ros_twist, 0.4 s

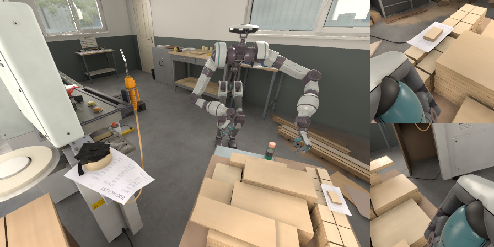R 610 -116 546, 61 28 -74, 40 -92 -2, 0, tips 30 54 100, 26 60 154, 8 55 93. L 766 391 544, 14 -47 -87, -83 -53 16, 0, tips 30 -55 100, 26 -59 153, 9 -55 93. Base. Camera 1842 -406 1461, -85 -7 -52, -6 100 -3

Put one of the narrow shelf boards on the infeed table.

right_twist: {linear: {x: 0.066, y: 0.029, z: -0.080}, angular: {x: 0.00, y: 0.00, z: 0.00}}
right_gripper: {position: 0.000}
right_thumb: {thumb_x: 0.000, thumb_y: 0.000, thumb_z: 0.000}
right_index: {index_x: 0.000, index_y: 0.000, index_z: 0.000}
right_middle: {middle_x: 0.000, middle_y: 0.000, middle_z: 0.000}
left_twist: {linear: {x: 0.065, y: -0.058, z: -0.060}, angular: {x: 0.01, y: -0.02, z: 0.02}}
left_gripper: {position: 0.000}
left_thumb: {thumb_x: 0.000, thumb_y: 0.000, thumb_z: 0.000}
left_index: {index_x: 0.000, index_y: 0.000, index_z: 0.000}
left_middle: {middle_x: 0.000, middle_y: 0.000, middle_z: 0.000}
cmd_vel: {linear: {x: 0.000, y: 0.000}, angular: {z: 0.000}}
